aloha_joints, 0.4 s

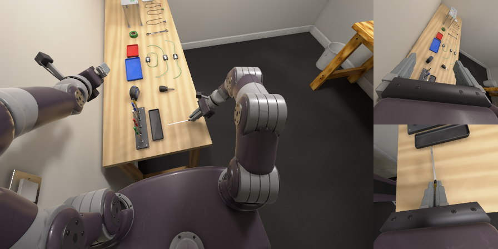R joints 15 50 50 53 -130 -58 -145, 465 -150 48, -5 69 -72, 100 3 -4, 7. L joints 1 -15 19 131 -3 -15 -158, 473 193 416, 86 1 -51, 18 -94 29, 94. Torso joints 767. Camera 7 -15 825, 48 -11 -87, -22 -98 0
[0.020, -0.266, 0.340, 2.288, -0.051, -0.255, -2.755, 1.00, 0.269, 0.864, 0.868, 0.922, -2.263, -1.009, -2.538, 0.08, 0.767]

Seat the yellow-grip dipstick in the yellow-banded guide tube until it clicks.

[0.020, -0.265, 0.340, 2.288, -0.051, -0.255, -2.755, 1.00, 0.172, 0.570, 0.798, 1.194, -2.257, -0.960, -1.829, 0.05, 0.767]
